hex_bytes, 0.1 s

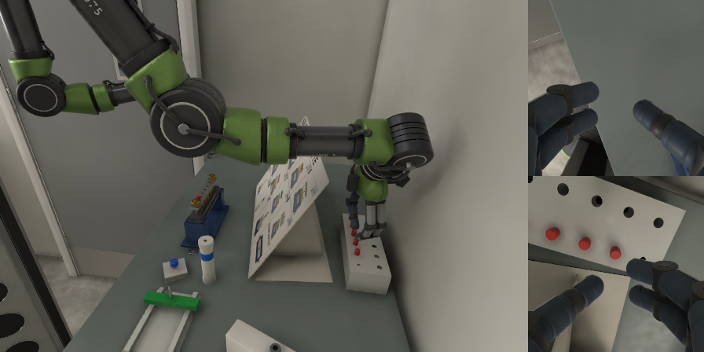R 217 404 516, 1 100 -3, 26 -3 -97, 18, tips 0 -18 146, 12 16 146, -12 17 146. L -195 414 928, 1 99 17, 85 8 -52, 26, tips 0 22 145, 12 -21 147, -12 -21 147. Base. Camera 533, 1 47 88, 100 -2 0

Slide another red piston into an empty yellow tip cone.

800800800800800800DBA800800800800800800800800800800800800800800800CB1800800800800800800800800800800800800
